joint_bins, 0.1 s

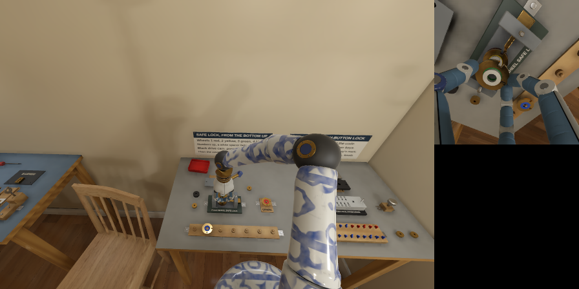R joints 19 49 50 106 -51 50 -129, 495 143 89, 1 0 -100, -99 -11 -1, 29, tips 0 -50 147, 7 5 145, -8 4 145. Torso joints 570. Base. Camera 25 154 805, 77 3 -64, 4 -100 0

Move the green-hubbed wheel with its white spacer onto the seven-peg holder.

129 124 129 135 129 125 131 26 128 128 128 128 128 128 128 128 128 128 128 128 128
